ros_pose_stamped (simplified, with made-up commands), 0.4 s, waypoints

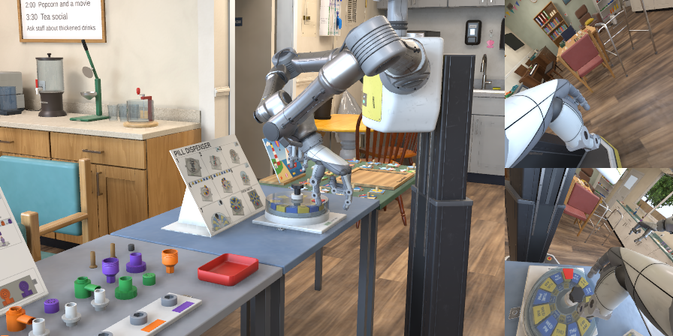R 324 -158 189, 0 0 -100, -36 93 0, 37, tips 13 14 134, 17 87 136, 7 47 77, -11 45 68. L 326 399 203, -1 0 -100, 87 -50 -1, 35, tips 13 -15 134, 16 -86 135, 7 -47 80, -11 -43 71. Base. Camera 659 1919 600, -8 -98 -20, -100 8 0
right_pose: {position: {x: 0.3245, y: -0.1578, z: 0.1892}, orientation: {x: 0.183, y: -0.983, z: 0.001, w: 0.002}}
right_gripper: {position: 0.0367}
right_thumb: {thumb_x: 0.0126, thumb_y: 0.0143, thumb_z: 0.1339}
right_index: {index_x: 0.0168, index_y: 0.0868, index_z: 0.1359}
right_middle: {middle_x: 0.0066, middle_y: 0.0474, middle_z: 0.0774}
right_ring: {ring_x: -0.0106, ring_y: 0.0448, ring_z: 0.0684}
left_pose: {position: {x: 0.3262, y: 0.3992, z: 0.2029}, orientation: {x: -0.866, y: -0.500, z: 0.003, w: 0.002}}
left_gripper: {position: 0.0354}
left_thumb: {thumb_x: 0.0127, thumb_y: -0.0149, thumb_z: 0.1340}
left_index: {index_x: 0.0162, index_y: -0.0862, index_z: 0.1351}
left_middle: {middle_x: 0.0067, middle_y: -0.0468, middle_z: 0.0797}
left_ring: {ring_x: -0.0110, ring_y: -0.0432, ring_z: 0.0710}
base: {forward: 0.0000, left: 0.0000, turn_left: 0.000}

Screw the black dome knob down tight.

right_pose: {position: {x: 0.3103, y: -0.2523, z: 0.2487}, orientation: {x: 0.183, y: -0.983, z: 0.001, w: 0.004}}
right_gripper: {position: 0.0356}
right_thumb: {thumb_x: 0.0126, thumb_y: 0.0152, thumb_z: 0.1338}
right_index: {index_x: 0.0168, index_y: 0.0868, index_z: 0.1361}
right_middle: {middle_x: 0.0063, middle_y: 0.0475, middle_z: 0.0792}
right_ring: {ring_x: -0.0106, ring_y: 0.0433, ring_z: 0.0716}
left_pose: {position: {x: 0.3253, y: 0.3983, z: 0.2038}, orientation: {x: -0.866, y: -0.500, z: 0.002, w: 0.002}}
left_thumb: {thumb_x: 0.0130, thumb_y: -0.0150, thumb_z: 0.1340}
left_index: {index_x: 0.0162, index_y: -0.0864, index_z: 0.1351}
left_middle: {middle_x: 0.0067, middle_y: -0.0476, middle_z: 0.0791}
left_ring: {ring_x: -0.0110, ring_y: -0.0431, ring_z: 0.0710}
